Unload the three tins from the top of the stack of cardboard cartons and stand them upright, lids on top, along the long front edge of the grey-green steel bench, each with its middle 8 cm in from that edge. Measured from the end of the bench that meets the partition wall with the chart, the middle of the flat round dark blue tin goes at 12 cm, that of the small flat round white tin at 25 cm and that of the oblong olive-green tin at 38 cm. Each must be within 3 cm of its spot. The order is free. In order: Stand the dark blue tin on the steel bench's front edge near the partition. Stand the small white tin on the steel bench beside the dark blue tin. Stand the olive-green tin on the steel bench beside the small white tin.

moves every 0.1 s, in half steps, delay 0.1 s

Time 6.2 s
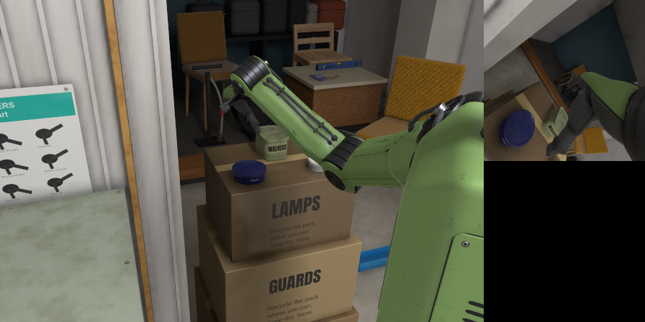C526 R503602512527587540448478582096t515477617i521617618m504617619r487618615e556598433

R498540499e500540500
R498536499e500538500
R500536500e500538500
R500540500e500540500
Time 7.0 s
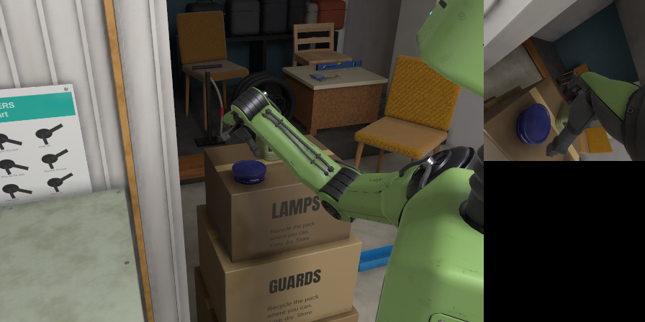C526 R503619512527587540448478582096t515477617i521617618m504617619r487618615e556616433

R498538499e500540500
R500536500e499538502
R500530500e498536503
R500522500e498528503
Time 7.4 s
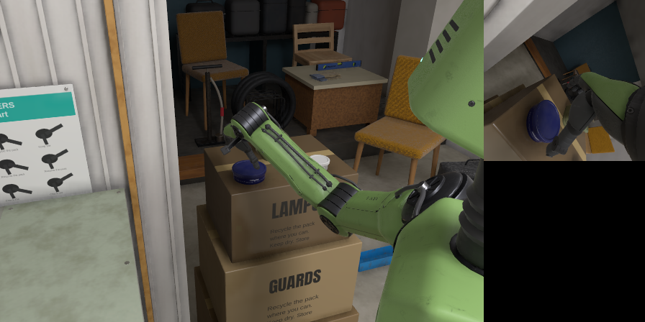C526 R503627512527587540448478582096t515477617i521617618m504617619r487618615e555624433

R500512500e499516502
hold
hold
R500504503492500494500
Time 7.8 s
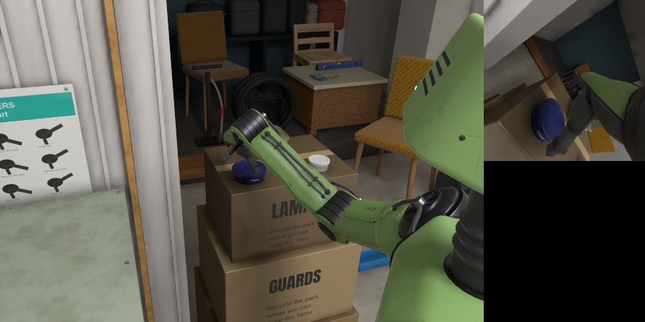C526 R503629512527587540448478582096t515477617i521617618m504617619r487618615e555626433

R501508508487498488500
R499512512484496485500
R502518511482496487500
R504528511486498489500
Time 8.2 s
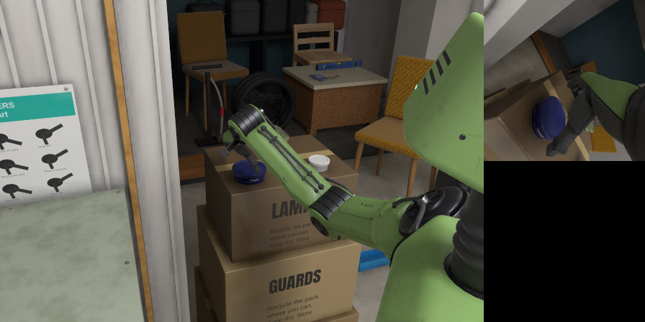C526 R503631513534589532445491583096t515477617i521617618m504617619r487618615e548622434

R506536509489498492500
R505538506
R505536504500500497500
R504530501
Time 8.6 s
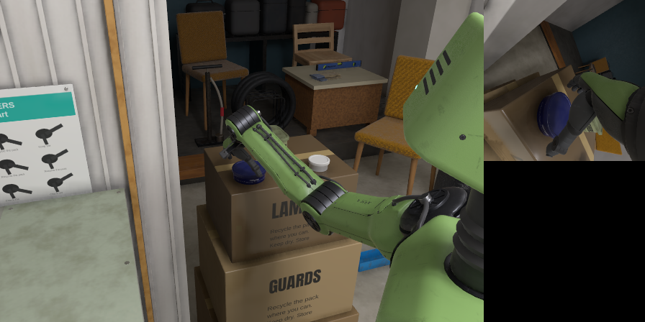C526 R504639515538589526444500583096t515477617i521617618m504617619r487618615e548622434

R503522500502500501500
R500514500
R500504500
hold
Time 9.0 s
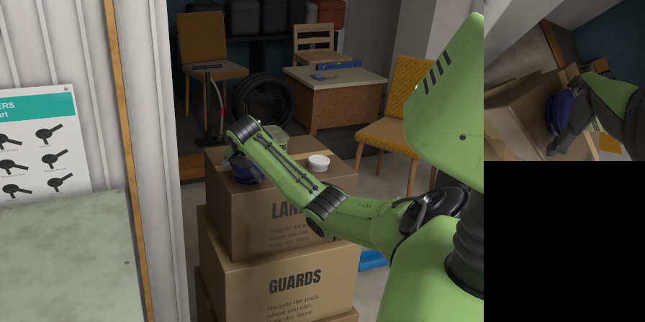C526 R505643515539588527444499583096t515477617i521617618m504617619r487618615e549624433

R500498500500500500500t500502501i500495503m500496502r500495503
Rt500511506i500487507m500488506r500487507
R500500500i500487507m500489506r500487506
Ri500487504m500490504r500488503
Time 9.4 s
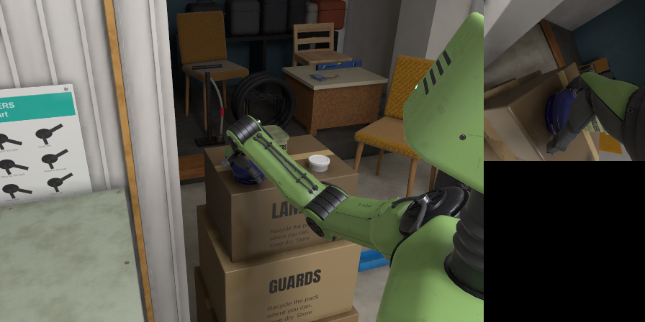C526 R505643515539588527444499583096t515485622i521607624m504608624r487607621e548624433

Rt500508503i500489502m500490502r500489501
Rt500499500i500503499m500488501r500488500
Rt501500500i500504499m500494500r500499500
Rt500515504i500490502m500499500r500498500
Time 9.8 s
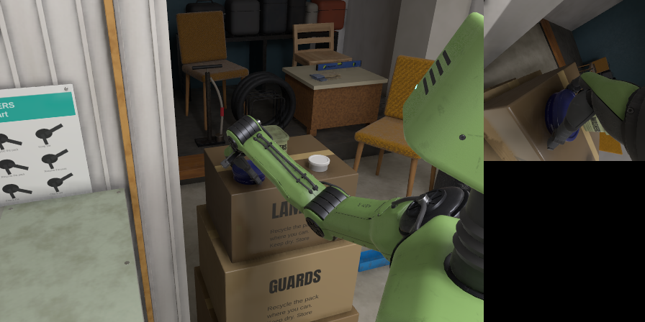C526 R505643515539588527444499583096t515483621i521605624m504598625r487599621e548624433

Rt500533505i499479503m500498500r501497501
Rt499542503i499476502m500493500r501494501
Rt499537502m500489500r501492501
Rt498536502i500477499m500483499r501490502
